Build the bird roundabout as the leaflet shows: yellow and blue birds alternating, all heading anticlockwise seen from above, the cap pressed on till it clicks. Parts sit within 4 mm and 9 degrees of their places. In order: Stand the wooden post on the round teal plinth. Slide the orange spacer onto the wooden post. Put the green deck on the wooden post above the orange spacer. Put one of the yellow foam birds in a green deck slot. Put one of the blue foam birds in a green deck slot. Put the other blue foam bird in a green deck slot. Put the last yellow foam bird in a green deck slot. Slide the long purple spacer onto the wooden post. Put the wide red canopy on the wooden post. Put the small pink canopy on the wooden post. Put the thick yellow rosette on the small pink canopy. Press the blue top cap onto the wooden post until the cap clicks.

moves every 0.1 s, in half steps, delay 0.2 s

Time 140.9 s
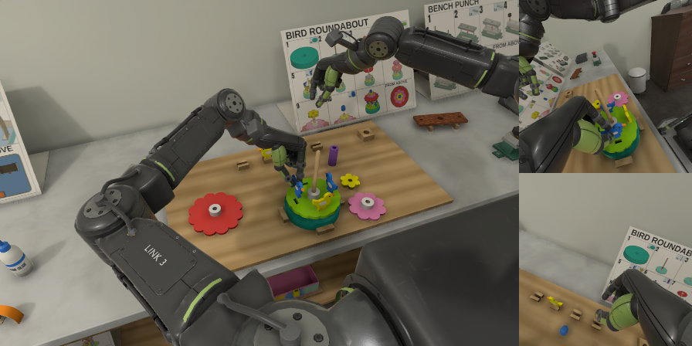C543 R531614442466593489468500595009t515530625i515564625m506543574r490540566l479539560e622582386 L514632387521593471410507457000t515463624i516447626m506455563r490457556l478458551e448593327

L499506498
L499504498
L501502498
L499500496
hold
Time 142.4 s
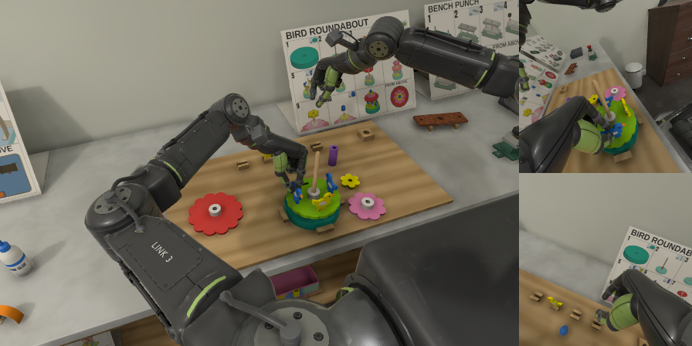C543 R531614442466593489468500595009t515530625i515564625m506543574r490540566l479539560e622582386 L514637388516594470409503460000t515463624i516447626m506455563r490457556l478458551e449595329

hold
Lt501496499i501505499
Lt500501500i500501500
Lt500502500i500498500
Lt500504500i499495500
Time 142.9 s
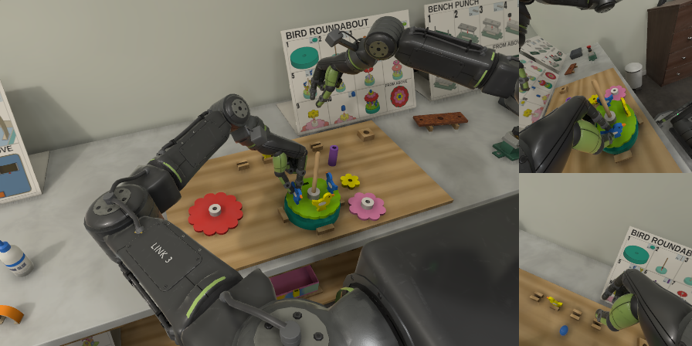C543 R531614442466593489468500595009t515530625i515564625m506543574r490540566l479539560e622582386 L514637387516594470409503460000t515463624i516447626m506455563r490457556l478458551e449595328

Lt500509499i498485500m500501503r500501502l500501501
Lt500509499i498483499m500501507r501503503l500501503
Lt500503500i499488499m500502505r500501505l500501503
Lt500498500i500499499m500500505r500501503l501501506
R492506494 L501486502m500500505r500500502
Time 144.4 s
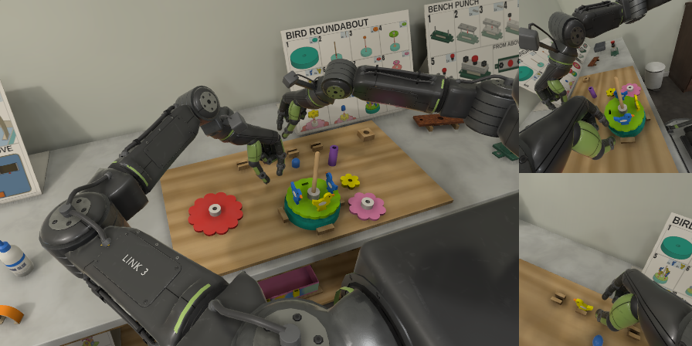C543 R508633434466594489468500595009t515530625i515564625m506543574r490540566l479539560e605590386 L500629389525594475424503435010t515471624i515435625m506457574r490460566l479461559e439590318

Re498494501 L450502491500466500500e473490454
L450506493500464500500e476494453
L452512493500464500500
L454518492498466501500
L454520492498466501500
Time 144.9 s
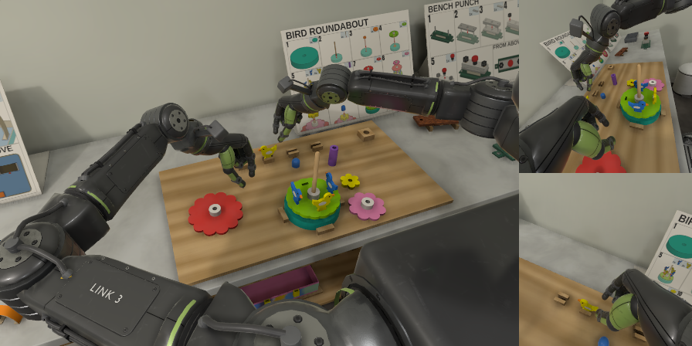C543 R507634434466593489468500595009t515530625i515564625m506543574r490540566l479539560e603590386 L485629387532593484450503414010t515471624i515435625m506457574r490460566l479461559e431587305

L454520492500464500500
L454520492500464500500
L454520492500466500500
L454520492500466500500
L460516492500470500500
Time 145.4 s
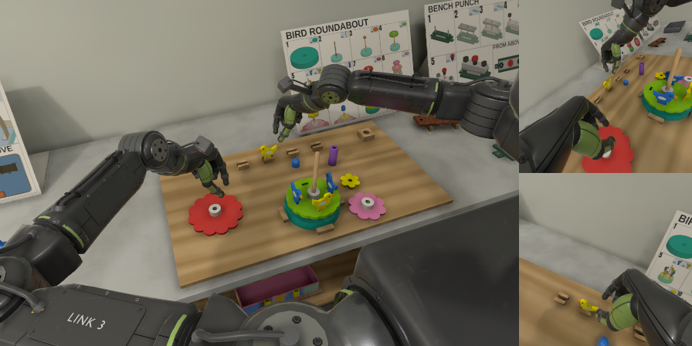C543 R507634434466593489468500595009t515530625i515564625m506543574r490540566l479539560e603591386 L472635386536593495481502402010t515471624i515435625m506457574r490460566l479461559e427587293

L471512494498476501500
L482506497498484501500
hold
L501498498
hold
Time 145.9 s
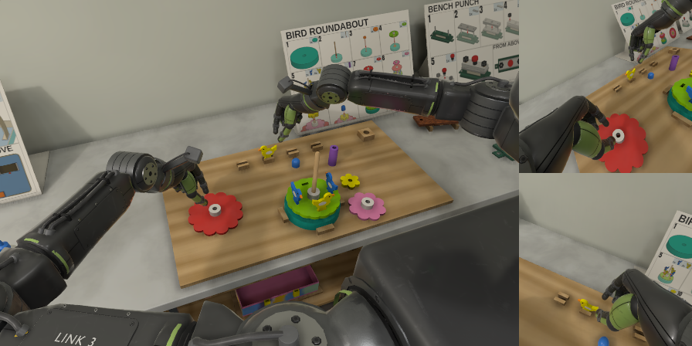C543 R507634434466593489468500595009t515530625i515564625m506543574r490540566l479539560e604591386 L462639385537593503506501400010t515471624i515435625m506457574r490460566l479461559e426587286

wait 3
R504498499 L504498501
hold
R504498499
L502496499
hold
R501500498
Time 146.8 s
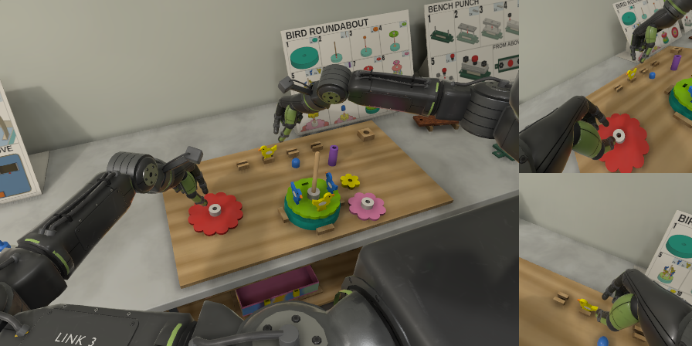C543 R507635434466593489468500595009t515530625i515564625m506543574r490540566l479539560e604591386 L462640385537593503506501400010t515471624i515435625m506457574r490460566l479461559e426587286

R495516495500502500500
R486532494500504500500
R484540494
R486538494
R490530494
R492522494
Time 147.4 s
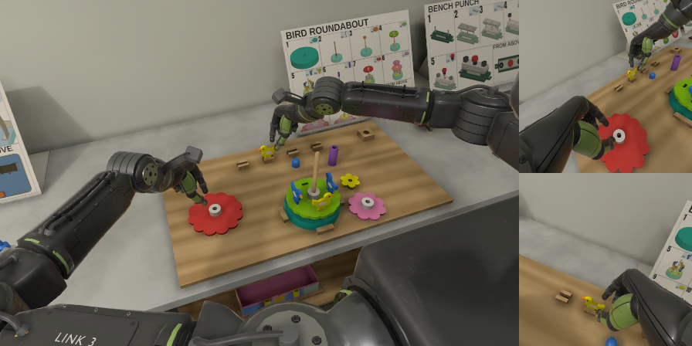C543 R504642433466594489470500595009t515530625i515564625m506543574r490540566l479539560e601594386 L462639385537593503506501400010t515471624i515435625m506457574r490460566l479461559e426587286

hold
R502502499
R502498499
hold
Rt500506500i501495500
hold
Rt500506500i500494500
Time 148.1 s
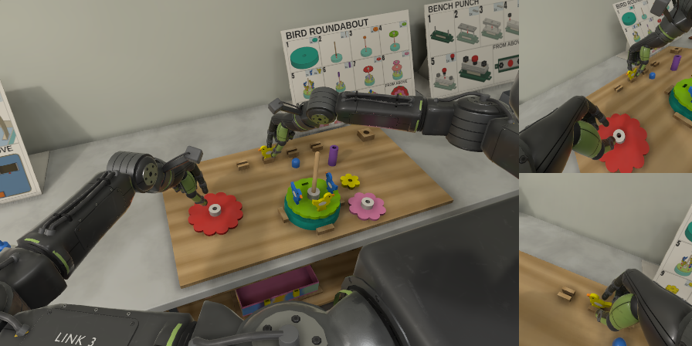C543 R502646433466594490470500595009t515530625i515564625m506543574r490540566l479539560e598597385 L462639385537593503506501400010t515471624i515435625m506457574r490460566l479461559e426587286

Rt500506500i500495500
Rt500506500i500495500
Rt500506500i501494500
Rt500504499i501496499
Rt501507497i502491497m500500498r500500498l500500498
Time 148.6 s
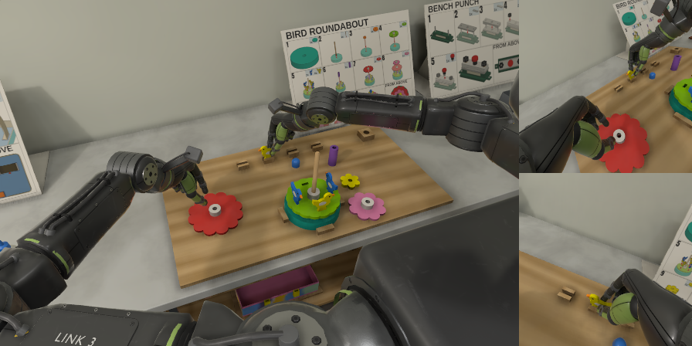C543 R502646433466594490470500595000t515538625i516557626m506543574r490540566l479539560e598597385 L462639385537593503506501400010t515471624i515435625m506457574r490460566l479461559e426587286

R504496499t501510496i502490496m500500497r500500497
R503484497t501512496i501493497m500500497r500500497l501500497
R503468495t501512496i500495497m500500497r500500497e501480504
R514458482m500500497r500500497l501501497
R525460464500498500500
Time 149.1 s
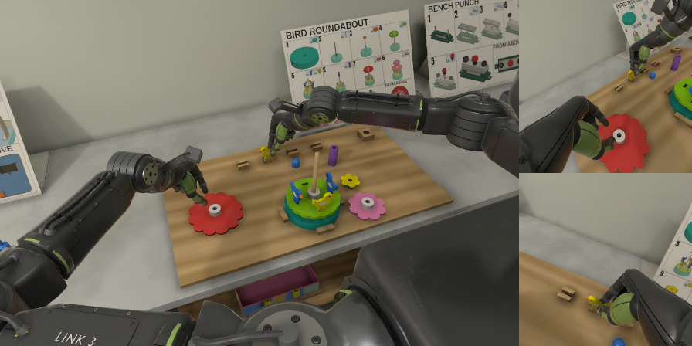C543 R502645433466594490470500595000t515537625i517553626m506543571r490540563l479539557e599596385 L462640385537593503506501400010t515471624i515435625m506457574r490460566l479461559e426587286

R538468444i501491497m500500497r500500497l500500498
R547472429500498500500m500500497l500500498
R551476421500496500500i502490496m500500497r500501497l500500498e562492499
R551478421e562486497
R549478424498496499500m500501498l500501499
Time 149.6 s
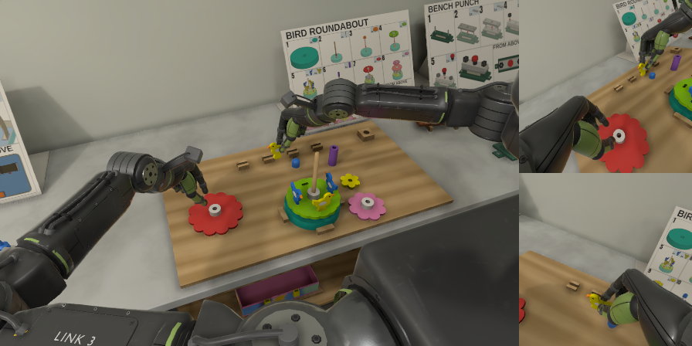C543 R509636421466594490469499595000t515540624i516556626m506544567r490540559l479540553e610593386 L462639385537593503506501400010t515471624i515435625m506457574r490460566l479461559e426587286

R548482426498496499500i501491497m500501498r499501499
R539484439
R527488457m500501499r499501499l500501499
R514494477500498500500
hold
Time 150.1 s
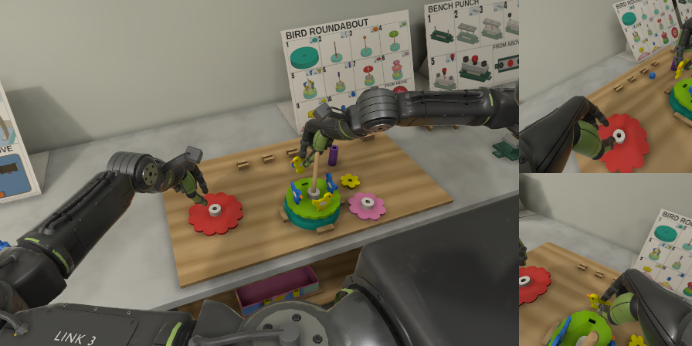C543 R522631402466594489467499594000t515540624i516556626m507545563r490542557l479541552e624590385 L462639385537593503506501400010t515471624i515435625m506457574r490460566l479461559e426587286

R501498498498498499500
R502498499
hold
hold
hold
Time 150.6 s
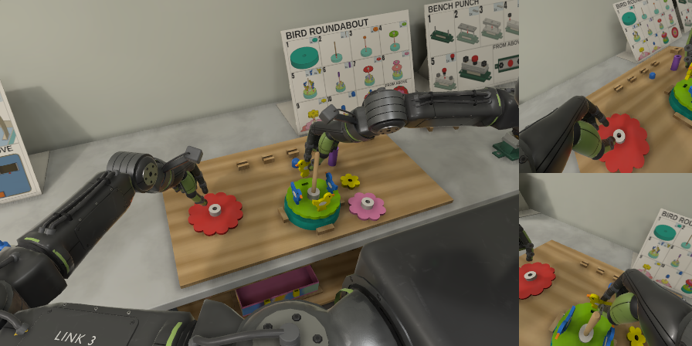C543 R523630399467594488466500594000t515540624i516556626m507545563r490542556l478542551e626590384 L462640385537593503506501400010t515471624i515435625m506457574r490460566l479461559e426587286

R503506495501504498500
R504516493501510498500
R504518491501512498500
R502514493501510496500
R503510495
R504508499
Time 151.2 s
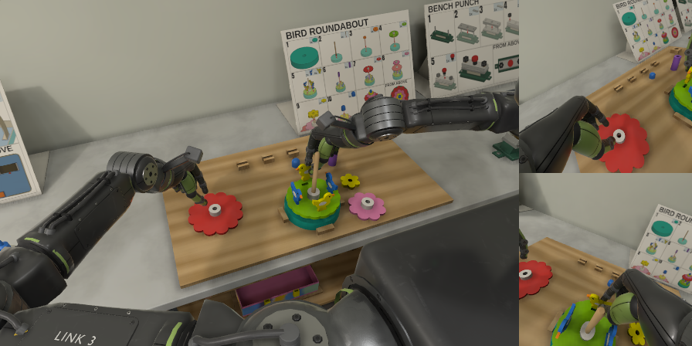C543 R524633398468594491471500596000t515540624i516556626m507545563r490542556l478542551e624592385 L462639385537593503506501400010t515471624i515435625m506457574r490460566l479461559e426587286

R504504499t502508498i502490497r500501500
R502502499
hold
R501500502
R501500504
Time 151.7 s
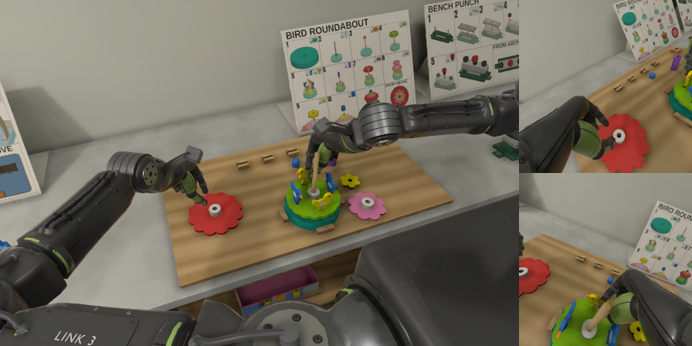C543 R524636398469595491473500596000t515539625i517556626m507545563r490543556l478542551e623593385 L462639385537593503506501400010t515471624i515435625m506457574r490460566l479461559e426587286

hold
R502500499500502500500
R503502497
R503504495500502500500
R503504497
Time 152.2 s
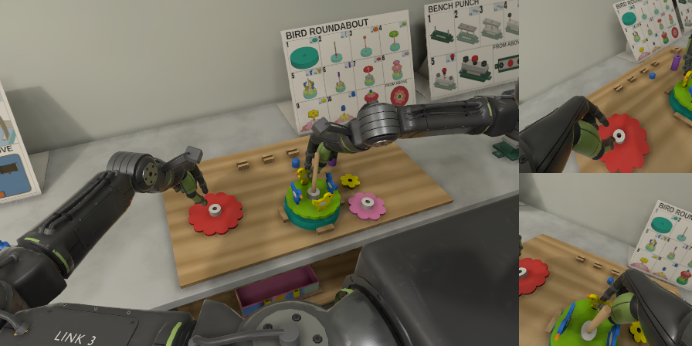C543 R524636399469595492474500597000t515539625i517556626m507545563r490543556l478542551e623593385 L462639385537593503506501400010t515471624i515435625m506457574r490460566l479461559e426587286

R504502499500502500500
hold
hold
hold
hold
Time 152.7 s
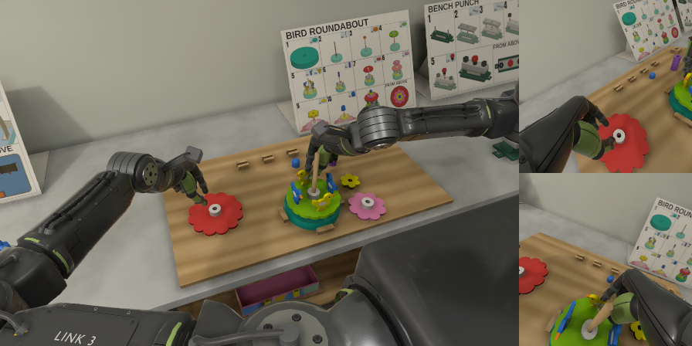C543 R524637398469595492476500597000t515539625i517556626m507545563r490543556l478542551e623594384 L462639385537593503506501400010t515471624i515435625m506457574r490460566l479461559e426587286

hold
R501482498e497486503
R501468498e499480504
R500464500501498502500e501478504
R500470500500496500500e499486502
R500482500e501492502
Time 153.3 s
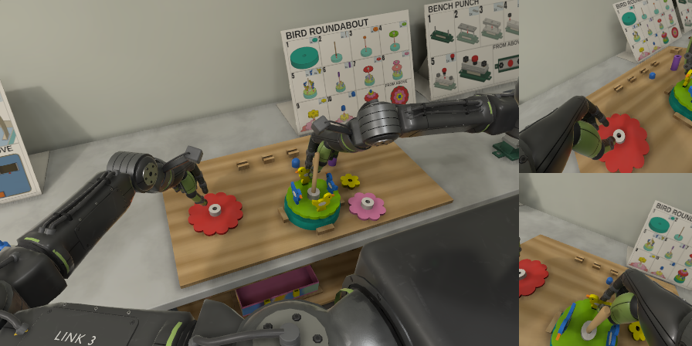C543 R524634398469595492476500597000t515539625i517556626m507545563r490543556l478542551e622592385 L462639385537593503506501400010t515471624i515435625m506457574r490460566l479461559e426587286

hold
R502498499
hold
Rt503509497
hold
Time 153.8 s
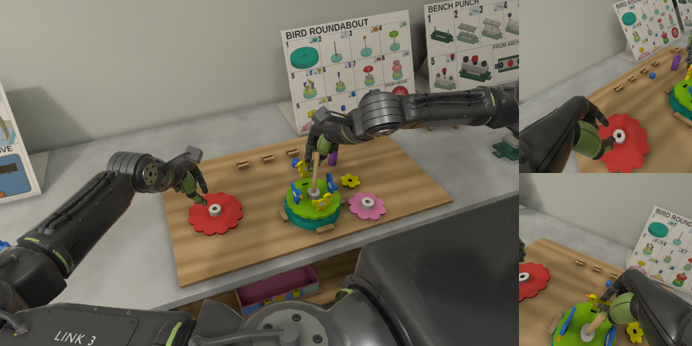C543 R523630399470595491474500597000t515539625i517556626m507545563r490543556l478542551e622589385 L462639385537593503506501400010t515471624i515435625m506457574r490460566l479461559e426587286

hold
R505514496499504498500
R507528496497506497500
R505522496
R503510497
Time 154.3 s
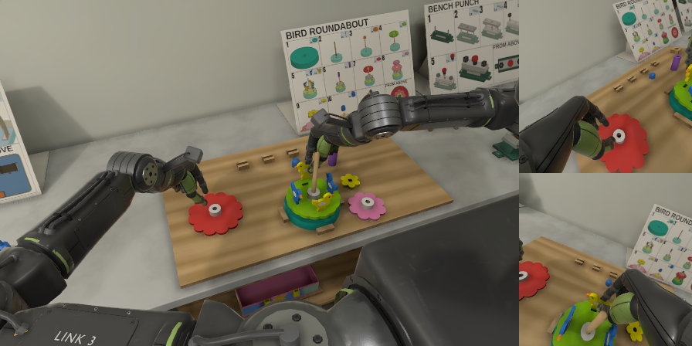C543 R524633398470595491476501597000t516540625i517556626m507545563r490543556l478542551e622590385 L462639385537593503506501400010t515471624i515435625m506457574r490460566l479461559e426587286

R503504497500502500500
R504502499
R502500501
R501500504
R501500504
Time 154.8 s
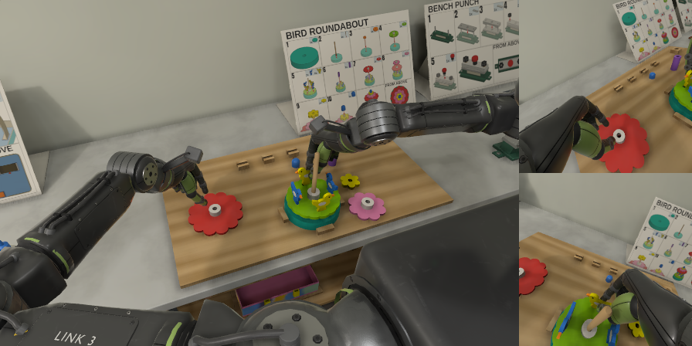C543 R524636398471595491477502597000t516540625i517556626m507545563r490543556l478542551e622592385 L462639385537593503506501400010t515471624i515435625m506457574r490460566l479461559e426587286

hold
R502500499
R503502497
R503504497
R503504497t501508497
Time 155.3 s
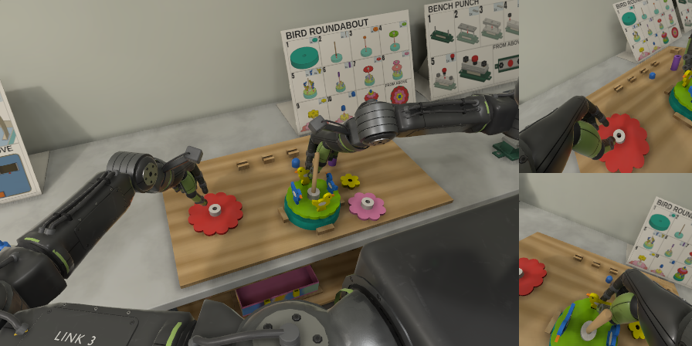C543 R524636399471595491477502597000t516540625i517556626m507545563r490543556l478542551e622592385 L462639385537593503506501400010t515471624i515435625m506457574r490460566l479461559e426587286

hold
R502500499
R502500499
hold
hold
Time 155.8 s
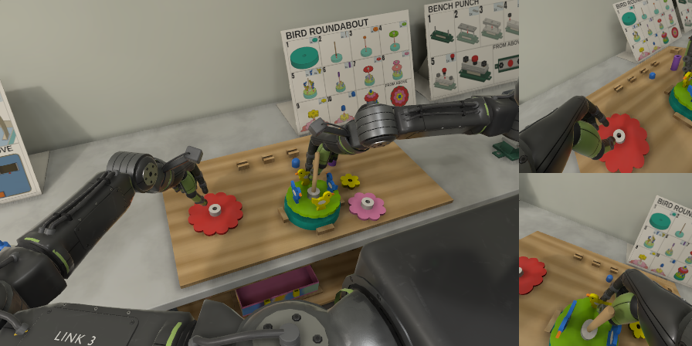C543 R524637399471595491477502597000t516539624i517556626m507545563r490543556l478542551e622593385 L462639385537593503506501400010t515471624i515435625m506457574r490460566l479461559e426587286

hold
hold
hold
hold
hold
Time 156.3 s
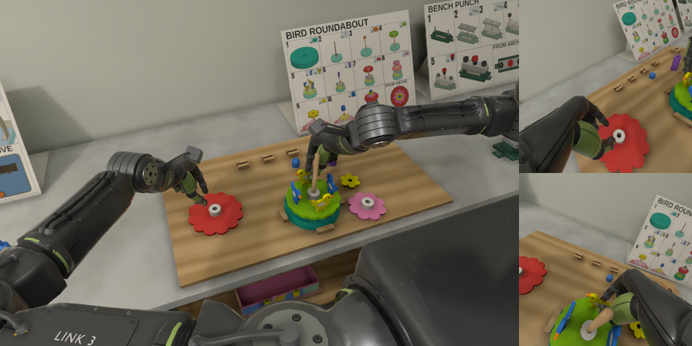C543 R524637399471595491477502597000t516539624i517556626m507545563r490543556l478542551e622593385 L462639385537593503506501400010t515471624i515435625m506457574r490460566l479461559e426587286

Rt501506498i501493497
Rt500502499i500497499
Rt500499500i500501500
Rt500497500i500503500
Rt500495500i499505500
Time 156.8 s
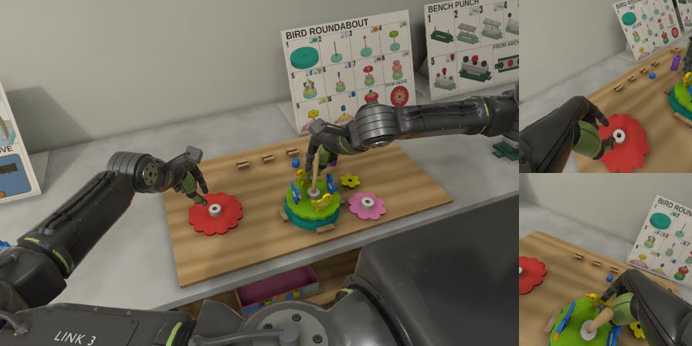C543 R524637399471595491477502597000t516538624i517556626m507545563r490543556l478542551e622593385 L462639385537593503506501400010t515471624i515435625m506457574r490460566l479461559e426587286

Rt500491500i499509500m500498503r500498503l500500503
Rt500493500i499506500m500499504r500497504l500499503
Rm500500505r500498506l501498506
Rt499499500m500500504l500499503
Rm500498505l500500503
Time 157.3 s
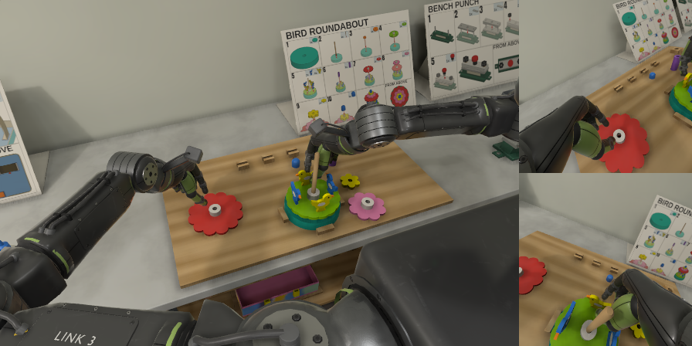C543 R524637399471595491477502597010t516529624i516564626m507544566r490540560l478541554e622593385 L462639385537593503506501400010t515471624i515435625m506457574r490460566l479461559e426587286

R504494499m500498504r500500502l500500502
R509476502m500499503r500500502
R517458508501498502500r500500502
R530462525499492504500m500501502r500500502l501500501
R544476548499484504500e557482488
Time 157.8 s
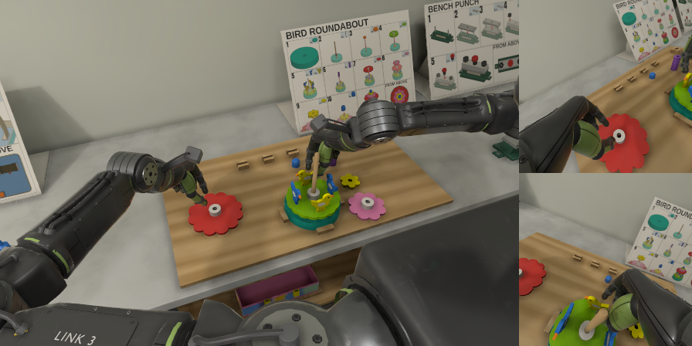C543 R525634399471595491477502597010t515529625i516565626m507542572r490540564l478540558e622592385 L462639385537593503506501400010t515471624i515435625m506457574r490460566l479461559e426587286

R555494570498476507500e567490481
R561504585497472511500l500499501e568496477
R565508590499470513500
R564508588499472511500
R553506572500478508500
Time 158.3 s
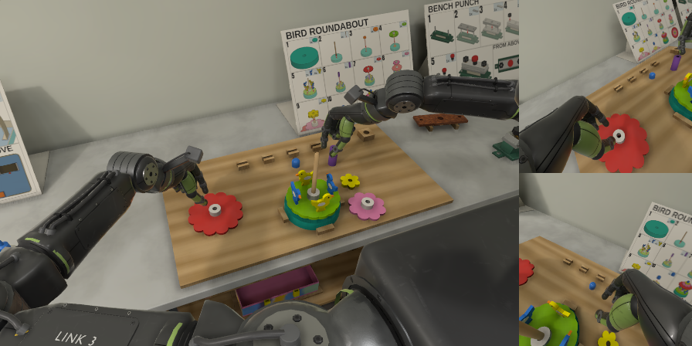C543 R538631416468593483459502591010t515529625i516565626m507543574r490540566l479539560e637589381 L462640385537593503506501400010t515471624i515435625m506457574r490460566l479461559e426587286

R537504552502484508500
R520502526501490504500
R508500508
hold
hold
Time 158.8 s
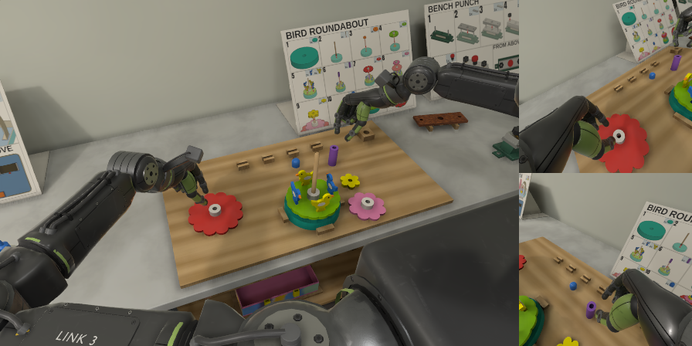C543 R548633430465591477444500583010t515529625i516565626m507543574r490540566l478539560e643590378 L462639385537593503506501400010t515471624i515435625m506457574r490460566l479461559e426587286

hold
hold
Rt500495500i499505500
Rt500492500i499508500
hold
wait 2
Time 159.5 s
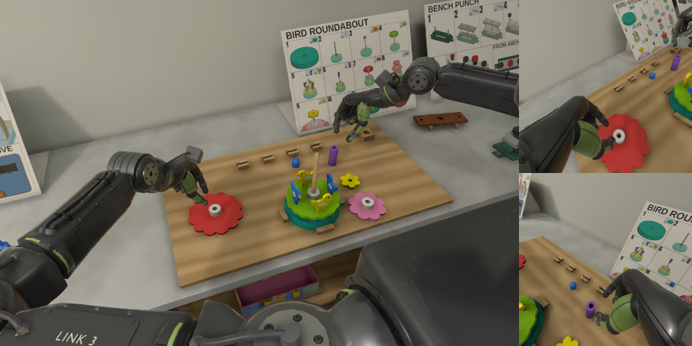C543 R548633430465591477444500583019t515523625i515571626m507543574r490540566l478539560e643590378 L462639385537593503506501400010t515471624i515435625m506457574r490460566l479461559e426587286

hold
R499500496
R494516493
R489532489
R486540487
R484538488
R487530489
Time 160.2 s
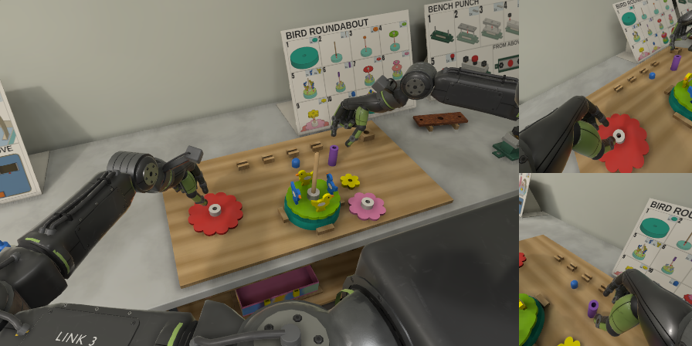C543 R546637429465591477444500583022t515521624i515573626m507543574r490540566l478539560e642592378 L462639385537593503506501400010t515471624i515435625m506457574r490460566l479461559e426587286

R492520492e492504502 L501498498
R498510494
hold
hold
hold
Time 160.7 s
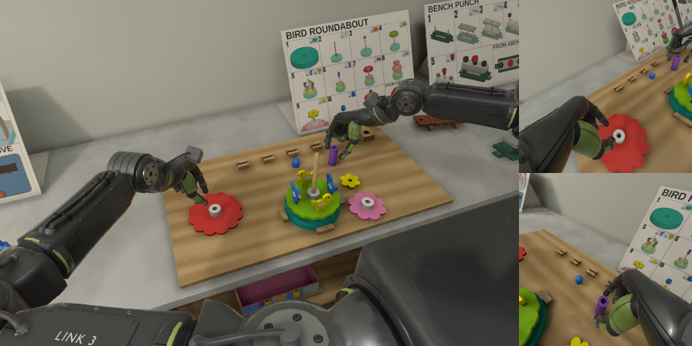C543 R543644427465591477444500583022t515521624i515573626m507543574r490540566l478539560e640595379 L462639385537593503506501400010t515471624i515435625m506457574r490460566l479461559e426587286

Rt500506500i500493500
hold
Rt500506500i500493500
Rt500505500i501493500
Rt500505500i501493500
Rt500505500i501493500
